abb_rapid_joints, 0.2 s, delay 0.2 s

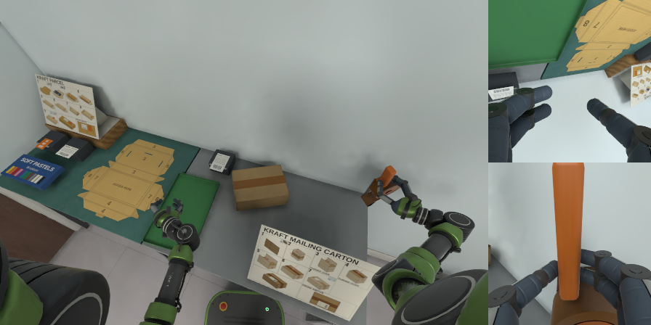R joints 56 23 59 68 -108 -29, 563 -530 314, 95 29 -9, 30 -88 38, 16, tips 0 -17 145, 12 16 146, -12 14 145. L joints -4 -22 101 -86 -62 -34, 471 336 223, 77 34 -54, -11 91 41, 39, tips 0 29 145, 12 -28 146, -12 -28 147. Torso joints 832. Base. Camera 105 -6 1029, 59 4 -81, 5 -100 -1
T_ROB_R: MoveAbsJ [55.9,23.4,59.4,68.0,-107.7,-28.7], vmax, fine, tool0;
T_ROB_R: g_MoveTo 15.6;
T_ROB_R: Set_thumb [0.0,-17.4,144.5];
T_ROB_R: Set_index [11.5,16.2,145.8];
T_ROB_R: Set_middle [-11.5,14.5,145.5];
T_ROB_L: MoveAbsJ [-4.5,-21.7,101.2,-85.6,-61.7,-34.2], vmax, fine, tool0;
T_ROB_L: g_MoveTo 39.3;
T_ROB_L: Set_thumb [0.0,28.5,145.2];
T_ROB_L: Set_index [11.5,-27.9,146.4];
T_ROB_L: Set_middle [-11.5,-27.9,146.5];
Set_torso [832.5];
Set_base [0.0,0.0,0.0];

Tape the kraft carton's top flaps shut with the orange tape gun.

T_ROB_R: MoveAbsJ [56.1,23.7,58.8,67.9,-107.7,-29.2], vmax, fine, tool0;
T_ROB_R: g_MoveTo 0.6;
T_ROB_R: Set_thumb [0.0,8.4,131.9];
T_ROB_R: Set_index [11.5,-8.5,133.1];
T_ROB_R: Set_middle [-11.5,-4.2,137.2];
T_ROB_L: MoveAbsJ [-5.0,-21.8,101.4,-85.6,-62.3,-34.2], vmax, fine, tool0;
T_ROB_L: g_MoveTo 39.7;
T_ROB_L: Set_thumb [0.0,28.2,145.0];
T_ROB_L: Set_index [11.5,-28.7,146.2];
T_ROB_L: Set_middle [-11.5,-28.2,146.4];
Set_base [-0.3,-2.2,0.0];
